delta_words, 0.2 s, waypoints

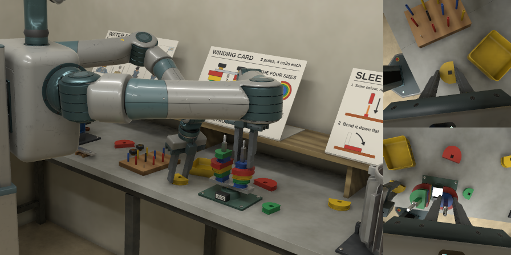R 188 575 1549, 0 100 0, 79 0 -61, 35. L -15 687 1682, -16 96 25, 85 0 53, 46. Base. Camera 707, 1 29 96, 100 -5 0

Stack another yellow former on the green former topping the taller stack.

R right 1 near 1 open 12 L down 1 close 10 B500500500
